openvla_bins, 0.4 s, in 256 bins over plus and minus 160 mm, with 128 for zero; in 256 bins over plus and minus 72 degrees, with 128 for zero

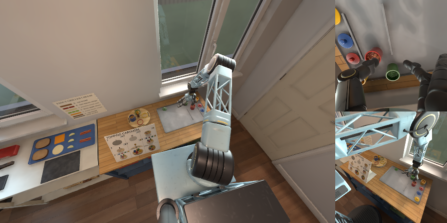R 241 -84 1338, 0 57 82, -99 9 -6, 64, tips 0 -45 176, 30 122 159, 0 43 178, -30 124 157. Base. Camera 1168, 0 -56 -83

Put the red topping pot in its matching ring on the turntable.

169 122 139 128 122 119 109 128 128 128 128 128 128 128 128 128 128 128 128 128 128 128
